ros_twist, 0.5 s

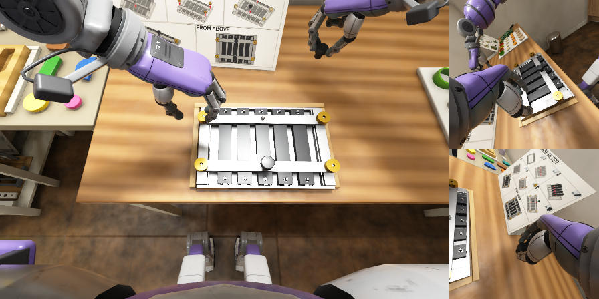R 500 -215 102, 1 0 -100, 67 74 0, 19, tips 14 31 124, 24 64 125, 6 65 125, -10 43 56. L 319 54 128, 0 -1 -100, -6 100 -1, 36, tips 15 -21 125, 24 -72 125, 6 -72 126, -10 -40 66. Base. Head 0 69. Camera 131 0 435, 36 0 -93, 0 -100 0

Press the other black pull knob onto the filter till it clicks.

right_twist: {linear: {x: -0.175, y: 0.159, z: -0.001}, angular: {x: 0.00, y: 0.00, z: 0.81}}
right_gripper: {position: 0.004}
right_thumb: {thumb_x: 0.000, thumb_y: 0.000, thumb_z: 0.000}
right_index: {index_x: 0.000, index_y: 0.000, index_z: 0.000}
right_middle: {middle_x: 0.000, middle_y: 0.000, middle_z: 0.000}
right_ring: {ring_x: 0.000, ring_y: 0.000, ring_z: 0.000}
left_twist: {linear: {x: 0.036, y: 0.167, z: -0.001}, angular: {x: 0.00, y: 0.00, z: 0.00}}
left_gripper: {position: 0.037}
left_thumb: {thumb_x: 0.000, thumb_y: 0.000, thumb_z: 0.000}
left_index: {index_x: 0.000, index_y: 0.000, index_z: 0.000}
left_middle: {middle_x: 0.000, middle_y: 0.000, middle_z: 0.000}
left_ring: {ring_x: 0.000, ring_y: 0.000, ring_z: 0.000}
cmd_vel: {linear: {x: 0.000, y: 0.000}, angular: {z: 0.000}}
head: {pan: 0.00, tilt: 0.00}
